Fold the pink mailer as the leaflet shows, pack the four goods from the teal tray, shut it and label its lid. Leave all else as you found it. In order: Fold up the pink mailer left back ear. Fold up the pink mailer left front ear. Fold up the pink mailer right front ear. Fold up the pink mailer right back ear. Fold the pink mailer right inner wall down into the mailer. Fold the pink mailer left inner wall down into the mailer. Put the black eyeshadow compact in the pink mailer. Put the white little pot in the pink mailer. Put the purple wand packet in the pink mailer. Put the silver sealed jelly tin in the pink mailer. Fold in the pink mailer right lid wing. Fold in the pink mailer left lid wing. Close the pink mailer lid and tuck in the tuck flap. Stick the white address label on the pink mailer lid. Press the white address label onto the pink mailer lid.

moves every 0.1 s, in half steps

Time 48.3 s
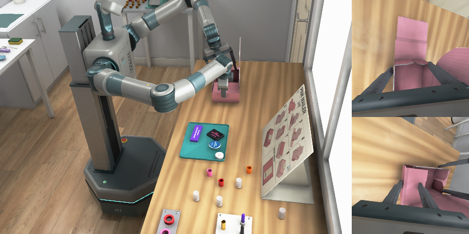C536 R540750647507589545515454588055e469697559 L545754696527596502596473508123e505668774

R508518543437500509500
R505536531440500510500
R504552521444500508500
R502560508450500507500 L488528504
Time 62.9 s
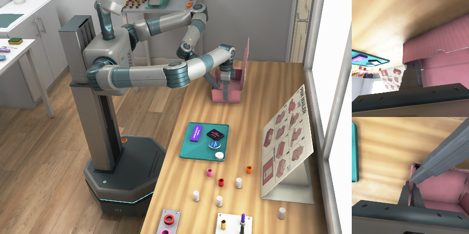C536 R542762646501600500517500598009e483686584 L532746648562554443563509577000e514692766

R499542503 L497540499
R499544503
L497540499
hold
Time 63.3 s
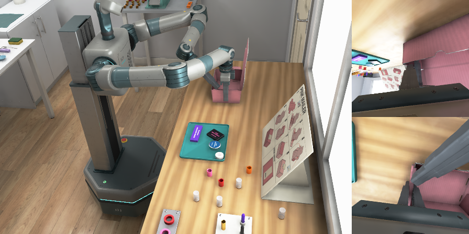C536 R542764646502600500517500599010e483687584 L532747648562553443563509577000e514693766

hold
hold
hold
hold
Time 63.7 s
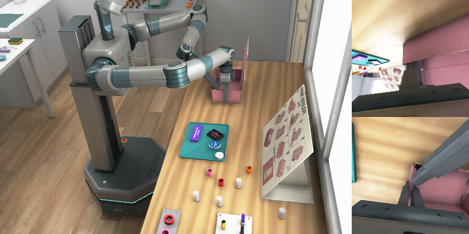C536 R542764646502600500517500598009e483687585 L532747648562553442563509577000e514694766

hold
hold
hold
hold
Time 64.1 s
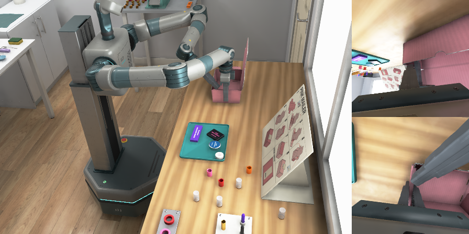C536 R542764646502600500517500598009e483687585 L532747648562553442563509577000e514694766

R499520503 L497520499e499484489
R498512501 L497502499
R498506501 L497480499
R498502501 L496460504
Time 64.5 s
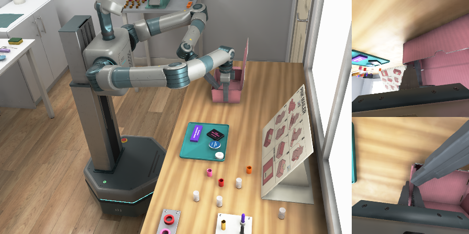C536 R542764646502600500517500598009e483686584 L532746648561555443563509577000e513691766

L493444539e480448544
L492440581502500504500e467448589
R496502502 L496452616505496509500e455452619
L507468633507492519500e444456629
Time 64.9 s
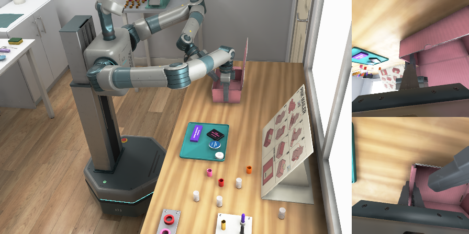C536 R542764646502600500518500598009e483686584 L532738658560558444563509577000e509683776

L523488639513486529500e441458618
L536500637517482538500
L545508637521480545500
L548510635522478547500
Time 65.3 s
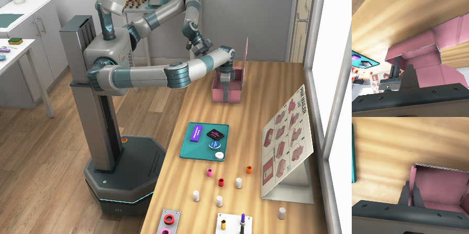C536 R542764646502600500518500598009e483686584 L537737679552572455554513583000e500676794

L546510636521478550500
L546512636521478550500e470490542
L544510635521478550500
L544510635521478550500
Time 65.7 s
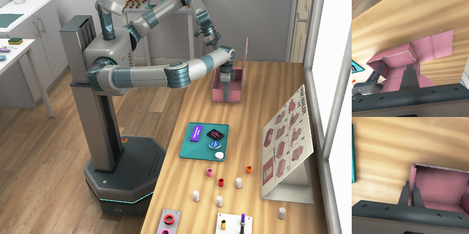C536 R542764646502600500518500598009e483686584 L545739701535588469540516590000e494674802

L542508636521478550500
L542508636522478552500
L542506636523478549500e515504481
L539504626522480547500e522502469
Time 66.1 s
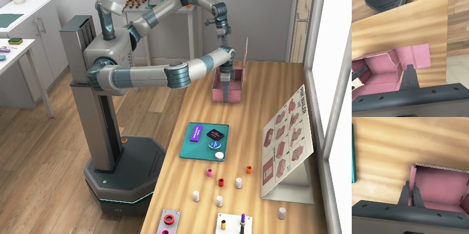C536 R542764646501600499518500598009e483686584 L552741723512598482525514596000e494676804

L528502591517486534500
hold
L504500521
hold
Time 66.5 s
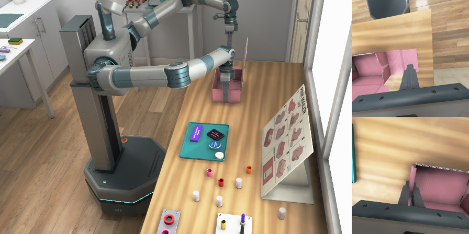C536 R542764646501600499518500598009e483686584 L556741734498599489517511598000e496676801

hold
hold
R497500499507500501500 L509518531502500499540
R496500497513500500500 L518536563504500500540
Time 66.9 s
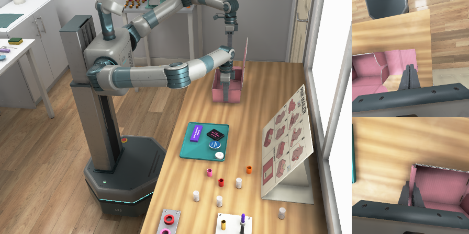C536 R542764646502600501518499598009e483686584 L557742736498600490517510598017e496676801

R496500497519500497500 L523556589506500499540
R497500495520500499500 L524566591506502499521e489538532
R497500495517500498500 L516578568e496536522
R497500495513500500500 L508584534
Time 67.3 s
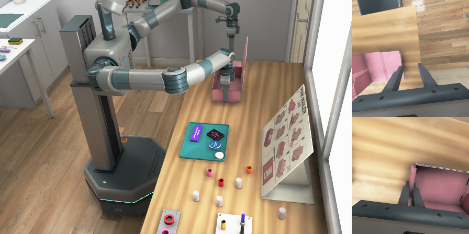C536 R542764646503599510517489598009e480689578 L560753749498600493517508598054e494681806

L499570498491500500500
R496502497503500501500 L494546471477500503500
R497502499495500503500 L489516447462500506500
R498502501486500503500 L486492429453500508500
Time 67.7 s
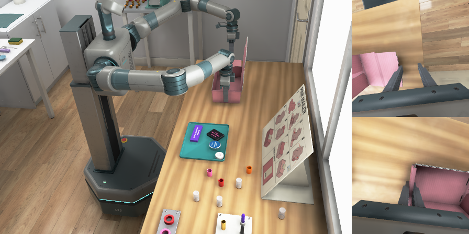C536 R542764645503599510517489598009e480689577 L560761746497598481517519597051e494687809

R498502505482500505500 L480466403442500509500
R499502512482500505500 L477448379436500510500e502534508
R500506509490500503500 L474442370432500512500e504538504
R497508504 L473442363432500512500e507546501
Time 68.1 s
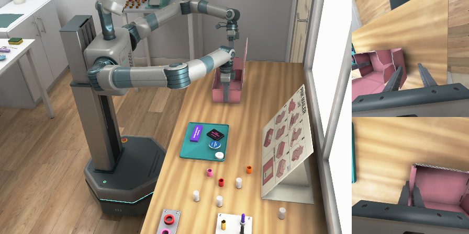C536 R542764646501600500518500598009e483687584 L557754729491586450515551585053e493693812

L475466367438500511500e514556493
L477490375453500508500e516556487
L478500386481500503500e528518466
L480498394513500498500e542472436
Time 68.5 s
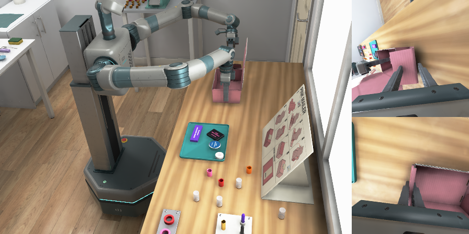C536 R542764646501600499518500598009e483686584 L553752710488573432513569571053e495700810

L480488403539502494500e551426407
L482486412555502490500e553398383
L486490429563500488500e550394369
L488498446565500487500e543402364
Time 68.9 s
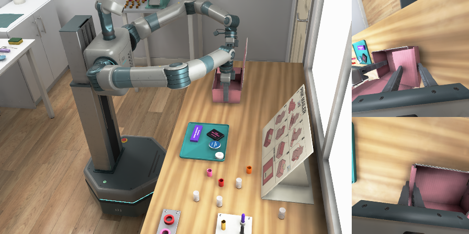C536 R542764646501600500518500598009e483686584 L551750696491589455516546588054e502687795

R496510502 L493516463563498488500e534420368
L496532479559500488500
L498544492555500490500
L499554498547500492500
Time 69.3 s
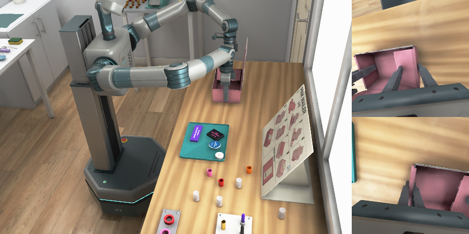C536 R542764646501600500518500598009e483687584 L550754693497599486518514597054e507675776

L502556517537500493500
L505552536524500494500
L506538538
L504520529
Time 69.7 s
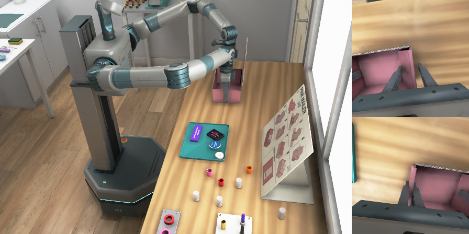C536 R542764646501600500518500598009e483687584 L551762697500600500518500598054e509674769

hold
hold
hold
L498500501
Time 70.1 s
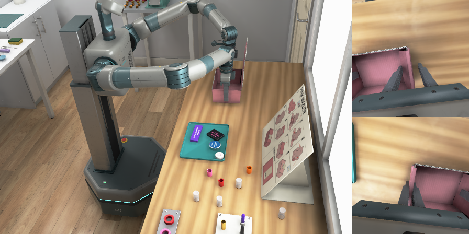C536 R542764646501600500518500598009e483687584 L551762698500600500518500598054e509675770

L498500501500500500460
L498500501500500500460
L499498503500500500460
L502498508
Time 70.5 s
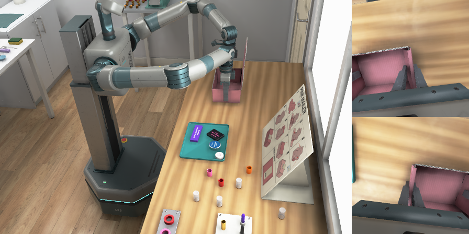C536 R542764646501600500518499598009e483687584 L551762698500600498518502598022e509675770

L501496506504500500500
hold
hold
L500508500e503498485
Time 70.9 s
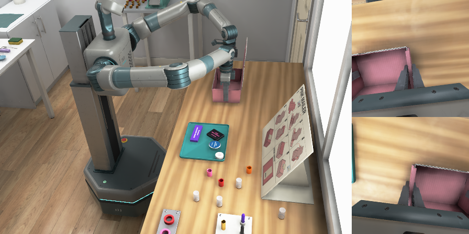C536 R542764646501600500518500598009e483687584 L551762699500600499518501598012e508675771

L499518498
L497524495
L497530495
L497532495
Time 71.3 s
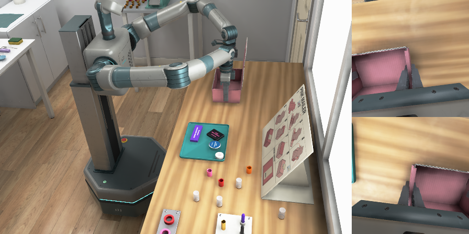C536 R542764646501600500518500598009e483687584 L551762699500600501518499598009e509674769

L497532495
hold
hold
hold
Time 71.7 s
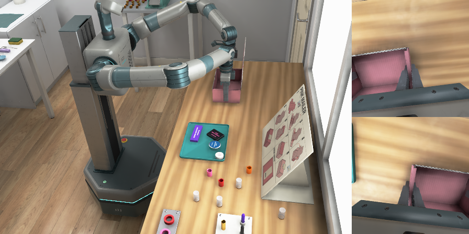C536 R542764646501600500518500598009e483687584 L551763699501600501518499598009e509675769

hold
R501500497500500500500
hold
hold
hold
R499500498
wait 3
R499500498500500500540 L497522495499500503537
R499504498500500500540 L497512495
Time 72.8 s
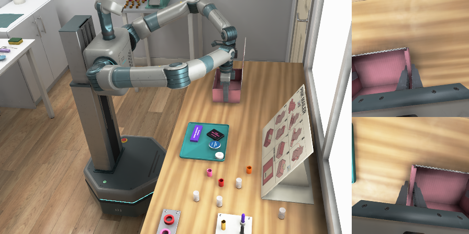C536 R542764646501600500518500598032e483687584 L551764699500600500518500598022e509675769

R497498499501500502540 L497494495
R496450500500500500519 L498436496
R492394497 L494392501499500498500
R488358477499506498500 L495370503499500498500e479444502
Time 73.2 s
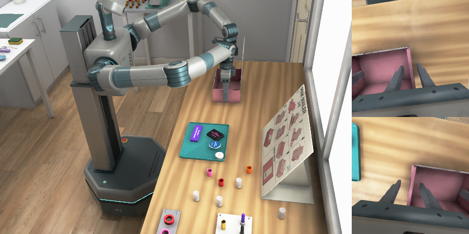C536 R542756645501600500518500598066e482684584 L551756698500600500518500598046e508673770

R483360448498516496500 L499362507496500500500e476444506
R471400403497528495500 L508366516489500501500e474454520
R460444363495538491500 L514368527481500503500e475468539
R452476338493546490500 L519372537473500505500e474482556
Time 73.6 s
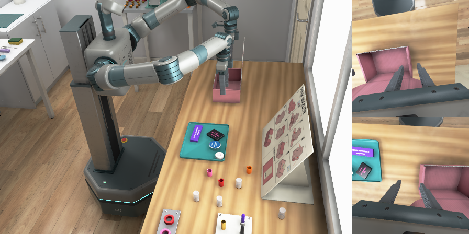C536 R538741631505600498532500595066e474674576 L553735701499600494518506598046e503664773

R449492329493550490500 L524372546468500507500e476492559
R446496328493550490500 L525376550465500506500e479498556
R447498325493550490500 L527376554465500506500e481500548
R446502323493550490500 L524376553465500506500e483500538
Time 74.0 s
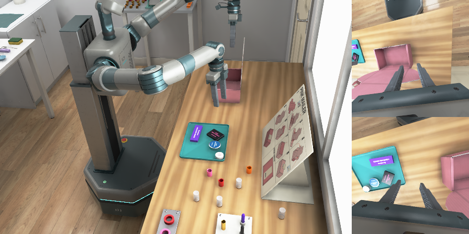C536 R530740603509599493557501582066e459673557 L557715709496597475517525595046e499663783

R447512329495548489500 L524374553465500506500e487500527
R454550357495542491500 L526374552465500506500e491498513
R466584394495530494500 L525380550467498506500
R480580438496518497500 L519412537475500504500
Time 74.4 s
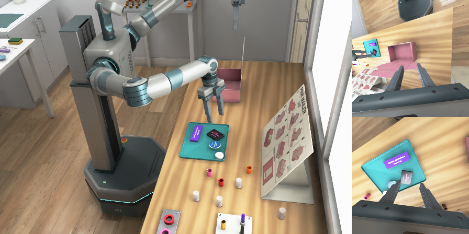C536 R523748582512599488573500568066e445677543 L561696717493590458515543589046e497662787

R489552470 L509450522
hold
hold
hold
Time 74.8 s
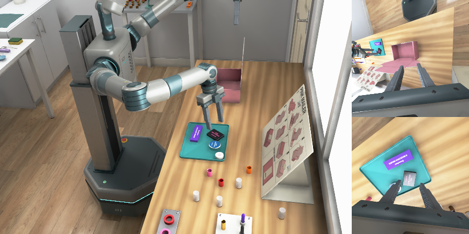C536 R522753579512598487575500567066e443681541 L562692719492588454515547587046e497662787

R498498501
hold
hold
R499496503
L496500502
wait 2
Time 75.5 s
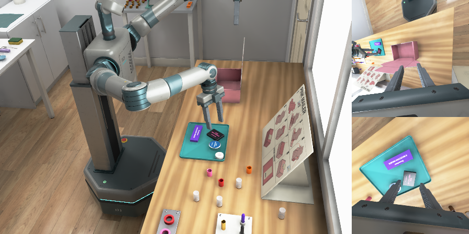C536 R523753579512598487575500567066e444681541 L562692719492588454515547587046e497662787

hold
R497534495e507512501
R497568490e507528496
R496584488
R496576493
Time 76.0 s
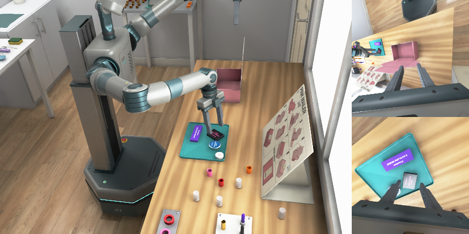C536 R523760578511598487575500567066e444683540 L562692719492588454515547587046e497662788

R496548497
hold
hold
hold
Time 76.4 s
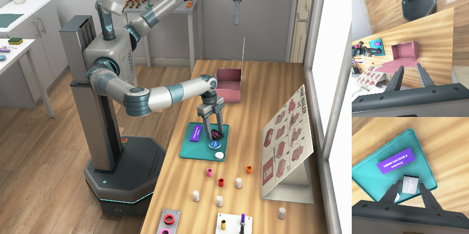C536 R522766578512598487575500567066e444686540 L562692719492588454515547587046e497662788

hold
R498500501500500500494
hold
R498498501
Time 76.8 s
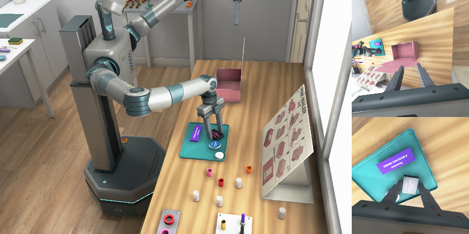C536 R522767578512598487575500567060e444687540 L562692719492588454515547587046e497662788

R498498501500500500494
hold
R500498500500500500494
hold
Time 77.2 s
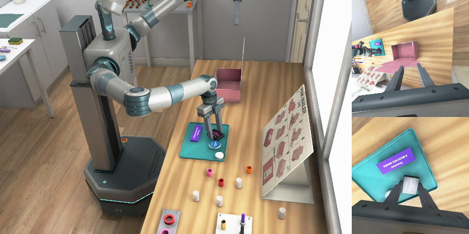C536 R522767578511598487575500567052e444687540 L562692719492588454515547587046e497662788

R498498501500500500494
R498488501
R498440501500500500494
R500388504
R508354529500494500500e506430526
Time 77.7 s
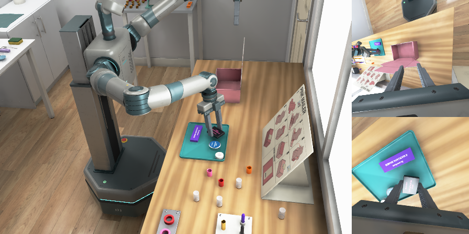C536 R523760578512598487575500567051e444684540 L562692719492588454515547587046e497662788

R518352563500486500500
R534386606500476500500
R546428640500468500500
R556464662500462500500
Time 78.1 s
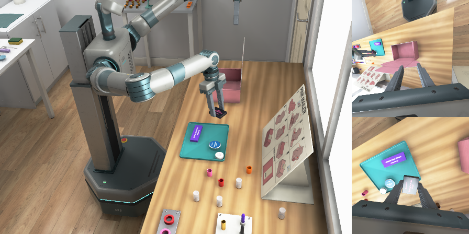C536 R527741591513599488567500574051e450674548 L562692719492588454515547587046e497662788

R559484674500458500500e601478606
R561492678500458500500
R559494679501458497500
R559496679501458497500
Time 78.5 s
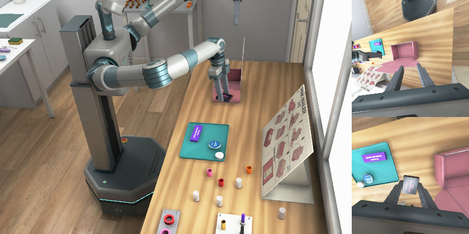C536 R537739618514599491549501587051e466670565 L562692719492588454515547587046e497662787

R558498677501458497500
R559498679502458499500e584508639
R557506671502460499500e576514641
R547540642502466499500e563530616
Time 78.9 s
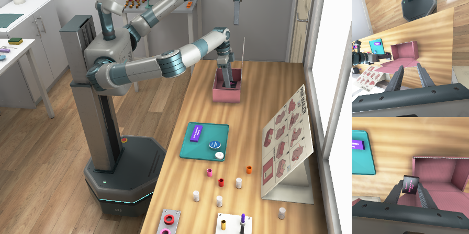C536 R547739646516599495528500596051e479671586 L562692719492588454515547587046e497662788

R534584602501476497500
R517622556501486497500
R507638523
R501622506
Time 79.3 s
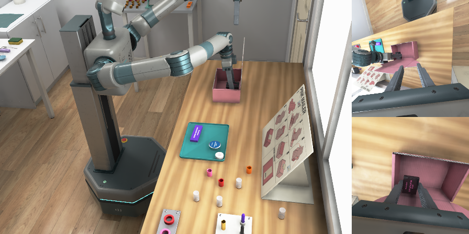C536 R551754659517599497518500598051e486680596 L562692719492588454515547587046e497662788

R498592501
R497552499
hold
hold
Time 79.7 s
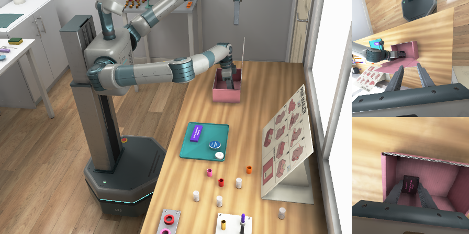C536 R551766659517598497518500598051e487686595 L562692719492588454515547587046e497662788

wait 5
R496498497
hold
hold
R496498497
hold
hold
